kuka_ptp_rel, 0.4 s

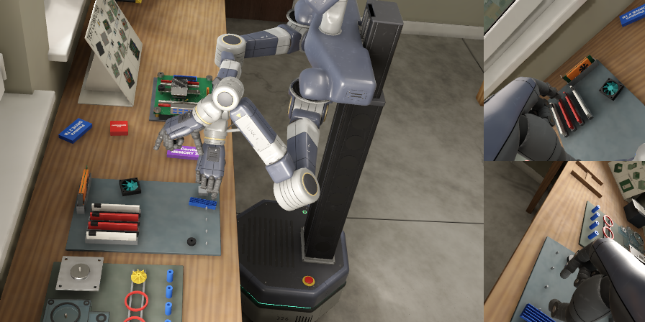R joints -42 92 -90 41 96 -54 -8, 324 390 107, 0 0 -100, 2 100 0, 19, tips 15 23 124, 16 71 126, 6 44 74, -10 40 66, -21 39 59. L joints 80 83 -47 102 80 -97 15, 431 397 251, 1 0 -100, -100 0 -1, 72, tips 15 13 123, 15 -106 123, 6 -43 74, -10 -40 66, -21 -39 59. Torso joints 462. Base. Camera 335 1603 1293, -5 -75 -66, -99 -4 11

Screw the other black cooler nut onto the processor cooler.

R: PTP_REL {A1 0.40, A2 0.04, A3 0.01, A4 0.53, A5 -0.02, A6 0.08, A7 0.15}
L: PTP_REL {A1 -0.22, A2 0.18, A3 -0.05, A4 0.12, A5 -0.04, A6 -0.05, A7 0.34}
L: GRIP(72.2)
SET_base({forward -11.0, left 98.0, turn_left -4.91})
